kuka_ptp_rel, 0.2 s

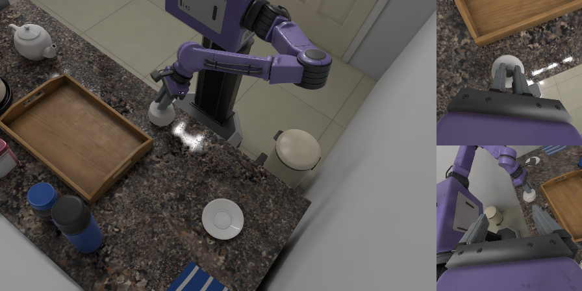R joints 142 80 75 121 130 84 -55, 352 -156 348, 2 84 -54, 98 -11 -14, 94. L joints 121 53 64 127 68 70 24, 472 120 98, 37 -23 -90, -52 -86 0, 19. Torso joints 744. Camera 982 571 1029, -47 -20 -86, -59 79 14

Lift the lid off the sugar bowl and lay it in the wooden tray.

L: PTP_REL {A1 0.73, A2 0.07, A3 0.50, A4 -0.15, A5 0.92, A6 0.77, A7 -0.74}
L: GRIP(0.0)
